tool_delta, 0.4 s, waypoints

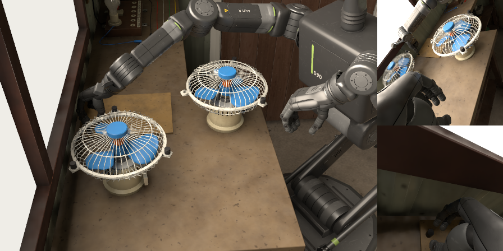R -301 828 1015, -13 98 -15, -90 -5 44, 23, tips 15 28 124, 24 66 125, 7 66 125, -10 40 66, -21 40 59. L 266 665 790, 0 100 0, 82 0 -57, 25, tips 15 -27 125, 21 -67 125, 5 -66 126, -12 -68 121, -27 -69 109. Base. Camera 1698, -1 64 77, 100 1 0

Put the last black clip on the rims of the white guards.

R504507528497500510501t500500500r500500499l500500500 L500501500500500500501t500500500i500500501r499500500l500500500 B500500500
